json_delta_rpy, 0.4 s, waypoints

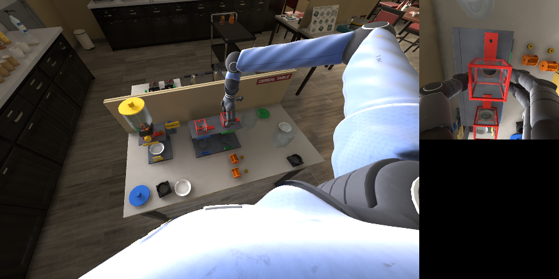R 708 -297 246, 0 0 -100, -100 0 0, 64, tips 0 -44 176, 15 43 178, -15 43 178. Base. Head -15 56. Camera 127 -24 936, 54 -14 -83, -26 -97 0

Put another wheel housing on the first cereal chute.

{"arm": {"position": {"x": 0.0, "y": -2.1, "z": 0.8}, "rotation": {"roll": 0.3, "pitch": -0.2, "yaw": 0.0}, "grip": 0.32, "thumb": {"thumb_x": 0.0, "thumb_y": 22.6, "thumb_z": -4.8}, "index": {"index_x": 0.0, "index_y": -17.8, "index_z": -3.0}, "middle": {"middle_x": 0.0, "middle_y": -17.8, "middle_z": -3.0}}}
